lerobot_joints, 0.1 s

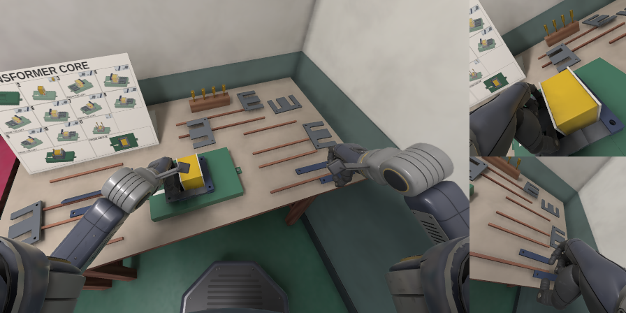R joints 91 54 -88 132 43 -83 31, 383 -272 113, 0 0 -100, 100 0 0, 16, tips 17 25 107, 17 69 108, 6 43 74, -10 40 66, -22 39 59. L joints 88 35 -110 129 11 -81 60, 395 177 45, 6 -22 -97, -95 -30 1, 24, tips 17 -20 107, 17 -72 108, 7 -45 62, -10 -43 56, -22 -42 51. Torso joints 522. Base. Head 0 55. Camera 104 0 592, 57 0 -82, 0 -100 0
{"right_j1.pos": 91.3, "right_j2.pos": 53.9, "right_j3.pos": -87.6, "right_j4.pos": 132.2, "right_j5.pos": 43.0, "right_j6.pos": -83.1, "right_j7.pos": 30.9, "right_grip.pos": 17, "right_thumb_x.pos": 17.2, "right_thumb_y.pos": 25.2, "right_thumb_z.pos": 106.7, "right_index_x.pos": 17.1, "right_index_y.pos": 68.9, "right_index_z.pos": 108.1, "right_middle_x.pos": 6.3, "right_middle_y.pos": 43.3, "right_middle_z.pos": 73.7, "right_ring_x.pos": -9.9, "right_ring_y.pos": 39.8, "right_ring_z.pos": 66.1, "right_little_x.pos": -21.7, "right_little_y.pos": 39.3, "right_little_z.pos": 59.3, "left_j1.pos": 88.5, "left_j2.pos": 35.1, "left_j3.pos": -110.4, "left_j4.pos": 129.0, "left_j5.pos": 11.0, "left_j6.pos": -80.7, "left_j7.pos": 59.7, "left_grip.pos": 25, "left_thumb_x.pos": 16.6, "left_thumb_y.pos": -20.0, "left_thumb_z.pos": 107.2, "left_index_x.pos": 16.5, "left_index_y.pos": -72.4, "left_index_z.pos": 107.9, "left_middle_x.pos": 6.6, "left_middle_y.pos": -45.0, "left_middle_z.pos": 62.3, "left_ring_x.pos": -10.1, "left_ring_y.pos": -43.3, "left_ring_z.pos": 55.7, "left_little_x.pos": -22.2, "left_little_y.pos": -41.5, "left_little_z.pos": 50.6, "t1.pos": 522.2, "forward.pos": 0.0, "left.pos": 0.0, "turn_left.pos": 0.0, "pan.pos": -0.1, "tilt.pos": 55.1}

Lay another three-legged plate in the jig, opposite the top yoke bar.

{"right_j1.pos": 91.4, "right_j2.pos": 53.9, "right_j3.pos": -87.6, "right_j4.pos": 132.2, "right_j5.pos": 43.0, "right_j6.pos": -83.1, "right_j7.pos": 30.9, "right_grip.pos": 17, "right_thumb_x.pos": 17.2, "right_thumb_y.pos": 25.2, "right_thumb_z.pos": 106.7, "right_index_x.pos": 17.1, "right_index_y.pos": 68.8, "right_index_z.pos": 108.1, "right_middle_x.pos": 6.3, "right_middle_y.pos": 43.3, "right_middle_z.pos": 73.8, "right_ring_x.pos": -9.9, "right_ring_y.pos": 39.8, "right_ring_z.pos": 66.2, "right_little_x.pos": -21.6, "right_little_y.pos": 39.3, "right_little_z.pos": 59.3, "left_j1.pos": 88.5, "left_j2.pos": 35.0, "left_j3.pos": -110.6, "left_j4.pos": 128.9, "left_j5.pos": 10.9, "left_j6.pos": -80.5, "left_j7.pos": 59.7, "left_grip.pos": 9, "left_thumb_x.pos": 16.6, "left_thumb_y.pos": -32.0, "left_thumb_z.pos": 103.2, "left_index_x.pos": 18.5, "left_index_y.pos": -60.4, "left_index_z.pos": 103.0, "left_middle_x.pos": 6.6, "left_middle_y.pos": -45.0, "left_middle_z.pos": 62.2, "left_ring_x.pos": -10.2, "left_ring_y.pos": -43.5, "left_ring_z.pos": 55.6, "left_little_x.pos": -21.5, "left_little_y.pos": -41.7, "left_little_z.pos": 51.4, "t1.pos": 522.3, "forward.pos": 0.2, "left.pos": 0.1, "turn_left.pos": 0.0, "pan.pos": -0.1, "tilt.pos": 55.1}
